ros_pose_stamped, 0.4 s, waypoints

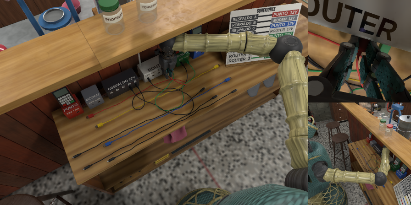R 820 -250 47, 0 -1 -100, -10 -99 1, 14. Base. Camera 293 190 958, 40 -26 -88, -59 -81 -3
pose: {position: {x: 0.8199, y: -0.2499, z: 0.0466}, orientation: {x: 0.999, y: -0.050, z: 0.002, w: 0.005}}
gripper: {position: 0.0137}
base: {forward: 0.0000, left: 0.0000, turn_left: 0.000}

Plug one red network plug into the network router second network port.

pose: {position: {x: 0.8280, y: -0.2511, z: 0.0468}, orientation: {x: 0.999, y: -0.051, z: 0.007, w: 0.005}}
gripper: {position: 0.0000}
base: {forward: 0.0001, left: 0.0000, turn_left: 0.000}
